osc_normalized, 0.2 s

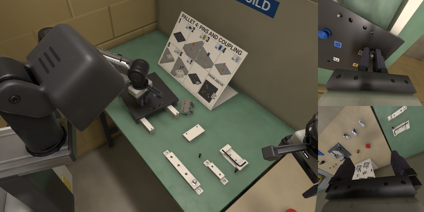R 625 -54 346, 0 0 -100, 0 100 0, 94. L 364 488 73, 1 1 -100, -85 -52 -1, 14. Base. Camera 258 -192 847, 17 62 -77, 96 -27 0

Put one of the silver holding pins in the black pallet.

[0.000, 0.000, 0.000, 0.000, 0.000, 0.000, -1.00, 0.000, 0.000, 0.000, 0.000, 0.000, 0.000, 0.99, 0.000, 0.000, 0.000]
